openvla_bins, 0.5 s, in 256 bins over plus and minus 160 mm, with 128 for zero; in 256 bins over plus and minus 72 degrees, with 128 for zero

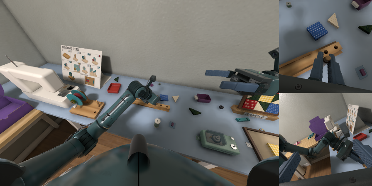R 254 -50 308, -97 -12 22, 25 -46 85, 110. L 105 34 566, 56 24 79, 59 56 -59, 11. Base. Head 0 45. Camera 534, 0 -71 -70

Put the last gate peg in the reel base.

128 128 128 128 128 128 255 27 133 123 127 94 95 0 128 128 128 128 128
